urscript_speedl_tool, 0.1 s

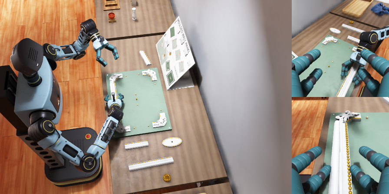R -192 1413 865, -15 55 82, 99 0 17, 58, tips 19 -37 131, 19 38 131, -19 24 132, -19 -23 132. L -191 1137 946, 54 53 -65, -77 0 -64, 63, tips 19 40 131, 19 -39 131, -19 -39 131, -19 39 131. Base. Camera 1486, 1 85 53, 100 -1 0

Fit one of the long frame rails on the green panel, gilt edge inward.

speedl(in_tool([0.000, 0.000, 0.000, 0.00, 0.00, 0.00]), a=5) # right
rq_move(121) # right
set_thumb([0.000, 0.000, 0.000]) # right
set_index([0.000, 0.000, 0.000]) # right
set_middle([0.000, 0.000, 0.000]) # right
set_ring([0.000, 0.000, 0.000]) # right
speedl(in_tool([0.000, 0.000, 0.000, 0.00, 0.00, 0.00]), a=5) # left
rq_move(112) # left
set_thumb([0.000, 0.000, 0.000]) # left
set_index([0.000, 0.000, 0.000]) # left
set_middle([0.000, 0.000, 0.000]) # left
set_ring([0.000, 0.000, 0.000]) # left
set_base([0.000, 0.000, 0.00])
